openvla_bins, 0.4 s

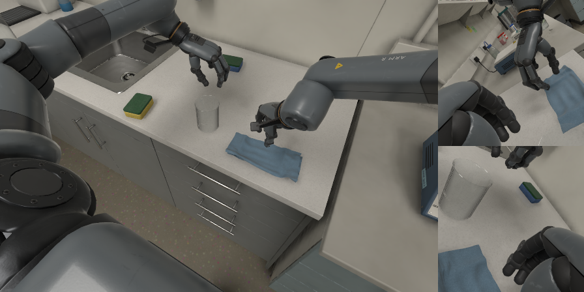R 128 -31 630, 0 61 79, -13 -78 61, 36, tips 17 20 123, 26 73 125, 6 73 124, -13 40 66. L -19 -189 666, 23 65 73, -94 -5 35, 27, tips 17 -25 124, 26 -69 125, 6 -69 125, -13 -40 66. Camera 555, 0 -62 -79

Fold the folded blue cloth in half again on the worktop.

112 124 143 128 128 128 96 128 128 128 128 128 128 128 128 128 128 128 128 128 128 128 128 128 128 73 128 128 128 128 128 128 128 128 128 128 128 128
